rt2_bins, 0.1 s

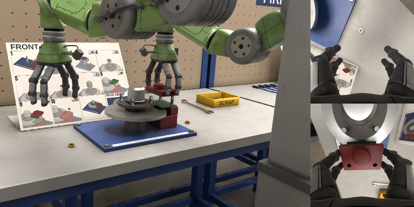R 525 -72 139, 0 0 -100, 100 0 0, 94, tips 18 -56 148, 18 54 147, -18 54 147, -18 -56 147. L 522 290 143, 0 0 -100, -50 86 0, 105, tips 19 61 147, 18 -60 147, -18 -61 147, -18 61 147. Base. Camera -407 579 364, 81 -54 -24, -55 -84 5

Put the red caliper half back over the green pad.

0 128 128 126 128 128 128 95 128 128 128 128 128 128 128 128 128 128 128 128 128 128 128 128 128 128 42 128 128 128 128 128 128 128 128 128 128 128 128 128 128 128
